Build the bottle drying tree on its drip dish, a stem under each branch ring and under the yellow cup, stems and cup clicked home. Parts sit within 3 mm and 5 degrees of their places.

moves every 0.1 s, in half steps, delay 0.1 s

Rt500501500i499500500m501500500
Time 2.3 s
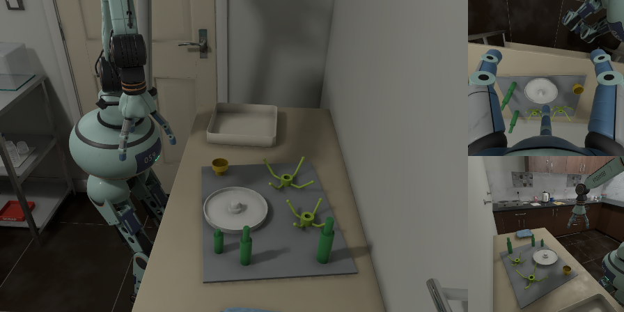C534 R441643479500600499546501589142t500418647i571541647m429541647e420538552

Rt500512500i490494500m510494500
R502500501
Rt500511500i491495500m509495500
R502500501t500507499i491495499m509495499
Rt500506500i491495500m509495500
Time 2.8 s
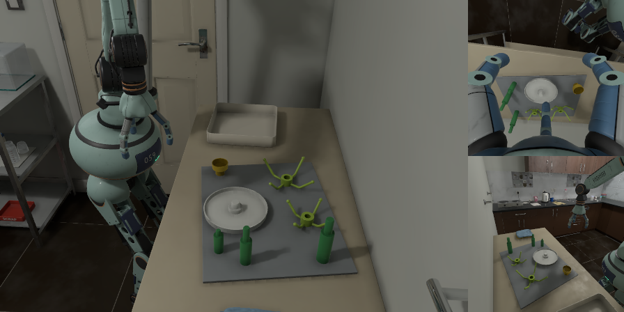C534 R441643479500600499546501589124t500430647i561535647m439535647e420538552

Rt500505500i491495500m509495500
Rt500506500i490494500m510494500
Rt500507500i490494500m510494500
Rt500508500i490494500m510494500 B501497500
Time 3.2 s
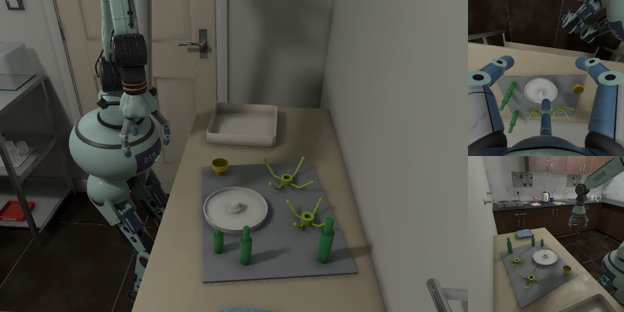C534 R442643479500600499546501589104t500437647i551529647m449529647e420538552

Rt500508500i490494500m510494500 B503493500
Rt500508500i490494500m510494500 B505489500
Rt500508500i490494500m510494500 B506486500
Rt500508500i491495500m509495500 B508483500
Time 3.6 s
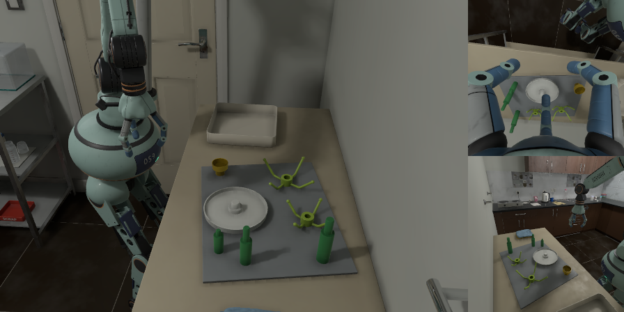C534 R441643476500600499546501589079t500447647i539522647m461522647e420538549

Rt500511500i495497500m505497500 B509480500
Rt500512500i496498500m504498500 B510477500
Rt500512500 B512474500
Rt500507499i489494497m511494497 B513471500
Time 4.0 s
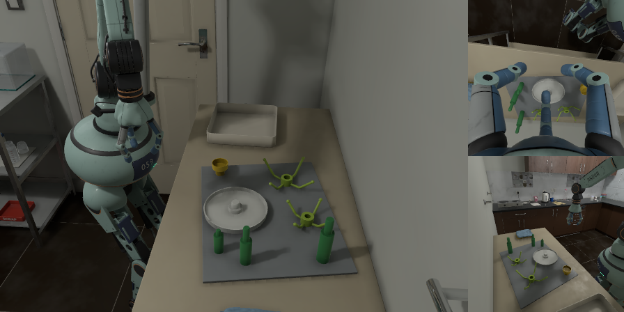C534 R441643467500600499546501589059t500459647i531518647m469518647e419538540

Rt500504500i499500500m501500500 B514468500
Rt500501500 B515467500
B515466500
B516464500
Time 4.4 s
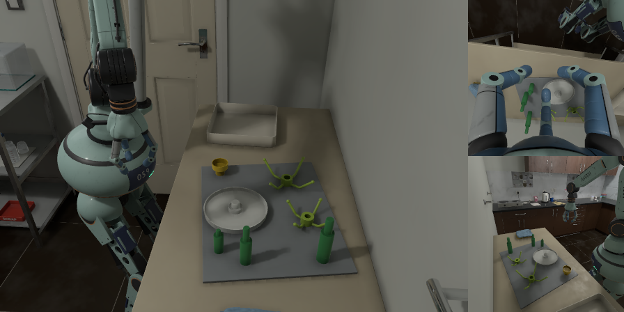C534 R440643452500600499546501589048t500466647i527516646m473516646e418538525

Ri501500500m499500500 B516463500
B517462500
B517461500
B517462500
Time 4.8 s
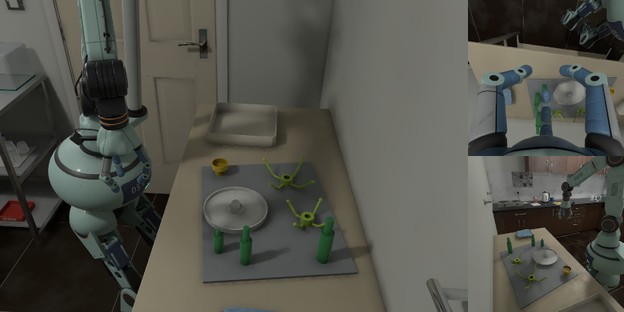C534 R439643434500600499546501589052t500466647i529517647m471517647e417538507

B517462500
B517463500
B516464500
B515465500
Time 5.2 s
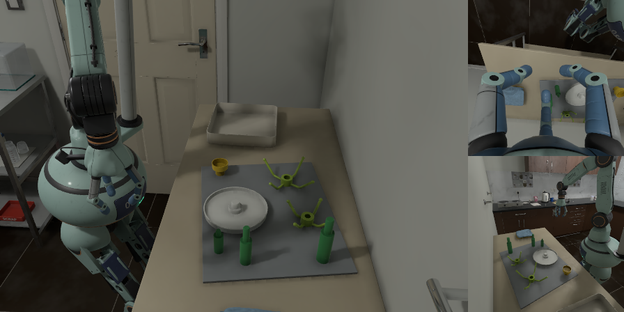C534 R438643415500600499546501589052t500466647i529517647m471517647e417538488

B514467500
B514469500
B513471500
B512474500
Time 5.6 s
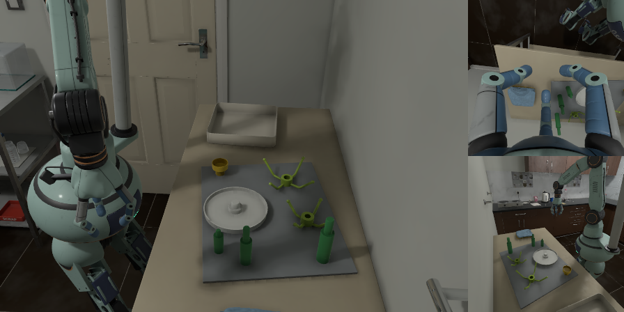C534 R437643399500600499546501589052t500466647i529517647m471517647e416538472

B510477500
B509480500
B508483500
B506486500
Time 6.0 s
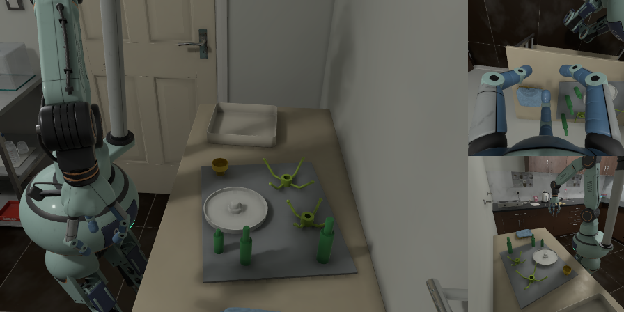C534 R437643388500600499546501589052t500466647i529517647m471517647e415538461

B504489500
B503493500
hold
hold
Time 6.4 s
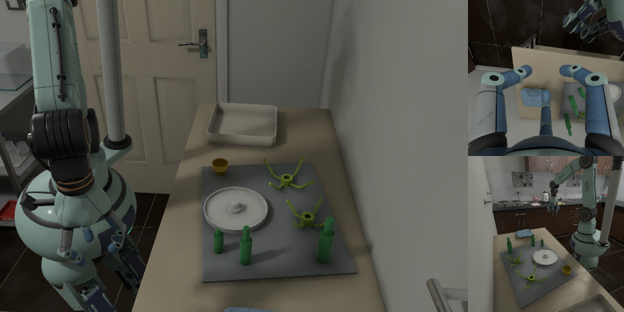C534 R436643382500600499546501589052t500466647i529517647m471517647e415538455

hold
hold
hold
hold
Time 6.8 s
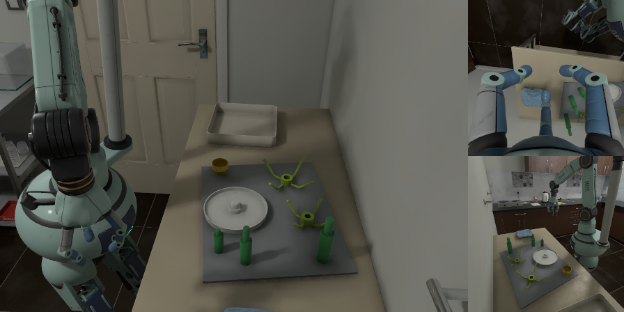C534 R436643383500600499546501589052t500466647i529517647m471517647e415538456

hold
R512502506
R527504508
R544506514
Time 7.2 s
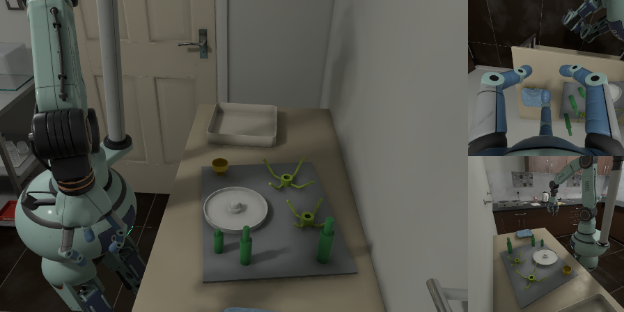C534 R437644383500600499546501589052t500466647i529517647m471517647e415538456

R560508521
R578512527
R590514532
R594514534
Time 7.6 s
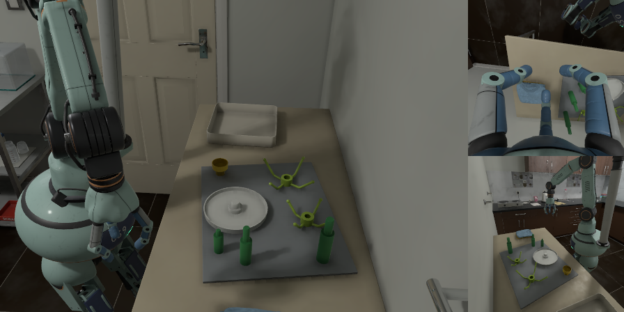C534 R451645387499600499546501589052t500466647i529517647m471517647e417538454

R596514533
R596514533
R598514533
R598514533
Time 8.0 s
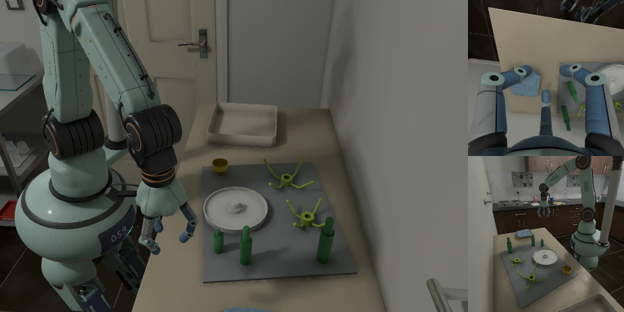C534 R472649395499600499546502589052t500466647i529517647m471517647e423540451

R596514533502500500500
R596514535
R596514533501500498500
R596514533
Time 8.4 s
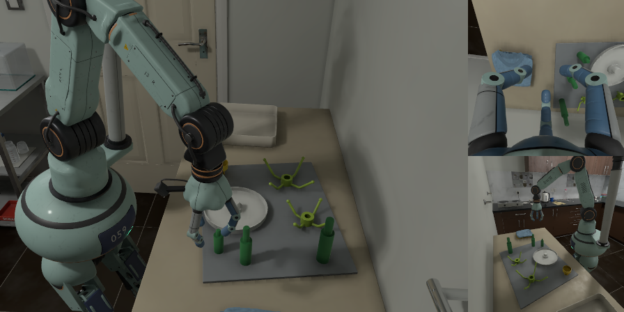C534 R493652402499600499546501589052t500466647i529517647m471517647e434544447

R598514533
R598514533
R596516531
R596516533
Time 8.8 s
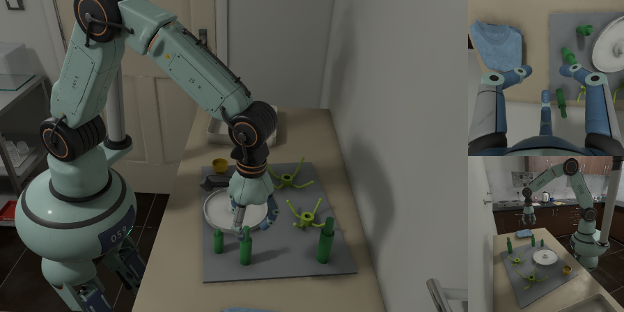C534 R515655410499600499546501589052t500466647i529517647m471517647e447551445

R598514533
R596514533
R596516533
R596516533
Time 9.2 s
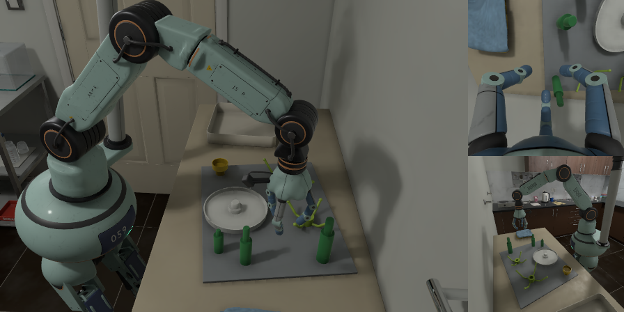C534 R536658417499600500546501589052t500466647i529517647m471517647e461561445

R594516532
R582514526
R562510520
R541506515501500498500
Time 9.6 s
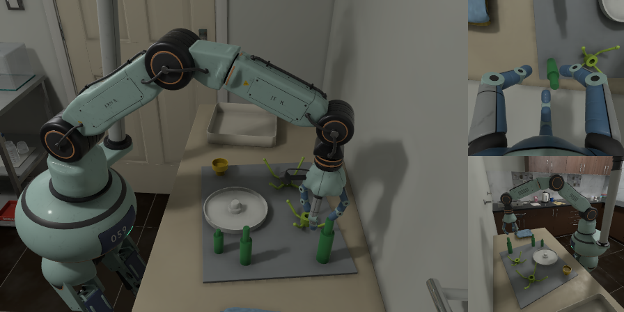C534 R556661424499600500546501589052t500466647i529517647m471517647e475575446

R525504509
R511502504
R504502501
hold
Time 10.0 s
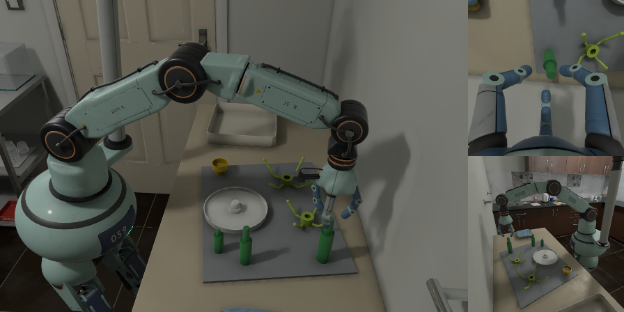C534 R562662426500600500546500589052t500466647i529517647m471517647e480581447

hold
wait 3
R500498502
R503498503
R504498507
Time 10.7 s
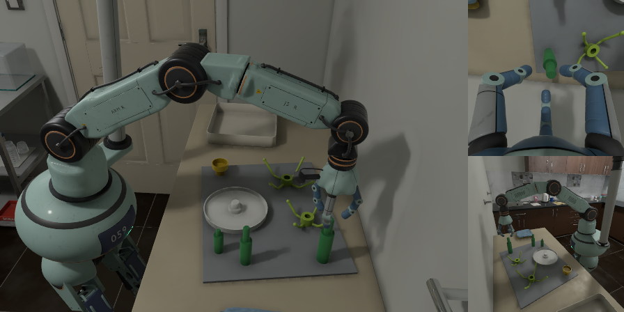C534 R563662426500600500546500589052t500466647i529517647m471517647e480581447

R504498509
R506498509
R506500507
hold
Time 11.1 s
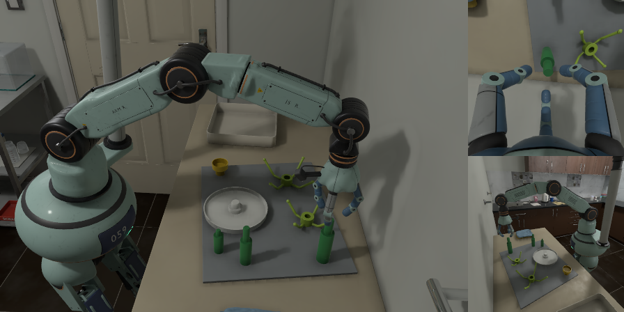C534 R564661428500600500546500589052t500466647i529517647m471517647e480582447

R500498502
hold
hold
hold
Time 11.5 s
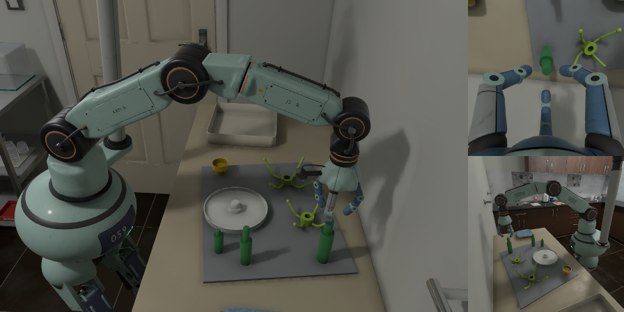C534 R564661429500600500546500589052t500466647i529517647m471517647e481582448

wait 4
R500500498
R497500497
R497500495
R496500491
R494502491
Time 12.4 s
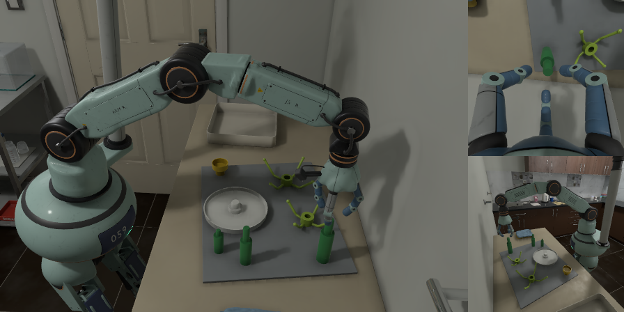C534 R563661428500600500546500589052t500466647i529517647m471517647e480582447

R494502493
R497500495
hold
hold
